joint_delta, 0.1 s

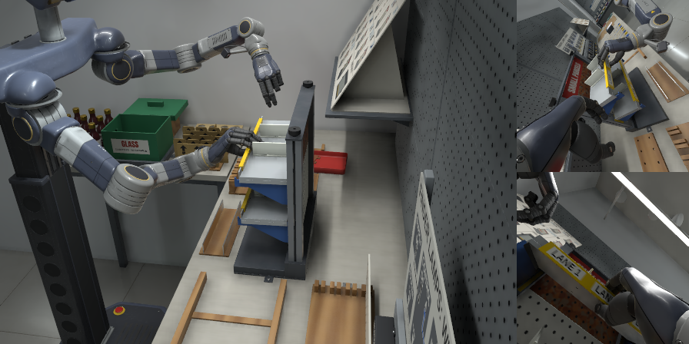R joints 19 67 -114 90 -54 -88 110, 588 -5 276, 98 2 -19, 19 9 98, 2, tips 15 37 124, 20 55 125, 3 54 125, -12 52 122, -28 55 108. L joints 54 82 -62 74 102 -79 -61, 580 256 311, 30 0 -95, -26 96 -9, 42, tips 15 -18 124, 24 -75 125, 6 -75 125, -10 -40 66, -21 -39 59. Torso joints 682. Base. Camera 835 -1239 912, -17 85 -50, 98 18 -4

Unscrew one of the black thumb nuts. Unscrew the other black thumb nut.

R498491495488491498509498t504545472i499477488m501490495r501496499l501498499 L500500500501500500500501t500500500i500500500m500500500r500500500l500500500 B500500500
